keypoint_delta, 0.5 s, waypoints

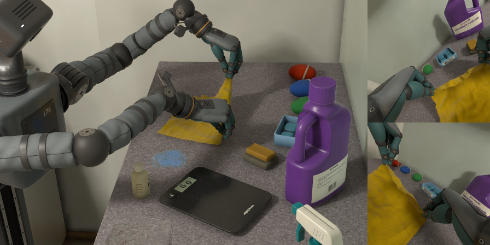R 65 826 1385, 27 91 30, 94 -32 11, 0, tips 16 42 126, 22 53 126, 3 49 127, -13 47 122, -28 49 109. L 97 759 1574, 16 99 -5, -93 17 32, 0, tips 13 -41 126, 22 -49 125, 4 -48 126, -13 -47 121, -28 -49 110. Camera 879, -2 50 86, 100 5 0

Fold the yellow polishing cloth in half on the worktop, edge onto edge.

R458442519482500507483502509t500512496i499491497m501495498r500500500l500500500 L484495534504500491501499485t503478493i499510496m500505497r500499500l500500500
